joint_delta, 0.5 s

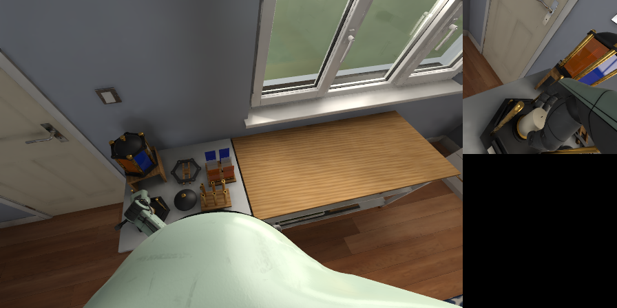R joints -44 9 75 -17 -51 28, 501 365 835, 0 -1 -100, 92 38 0, 57, tips 20 19 149, 31 95 150, 8 95 150, -13 49 79. Torso joints 818. Base. Camera 101 -13 1787, 56 -10 -82, -18 -98 0

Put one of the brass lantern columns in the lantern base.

R530461647552410408479t500514499i499488499m500489499r500499497
